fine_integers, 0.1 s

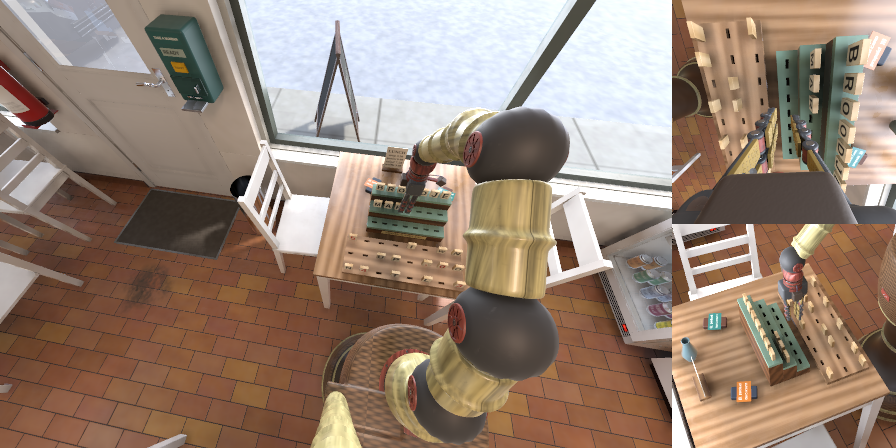R 629 36 963, 0 0 -100, 100 0 0, 22. Base. Camera 45 204 1757, 50 9 -86, 18 -98 0
62949,3613,96311,22192,22237,-41,2176,0,0,0

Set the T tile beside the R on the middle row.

57796,3284,94680,22240,22284,-138,2612,-6,-5,1
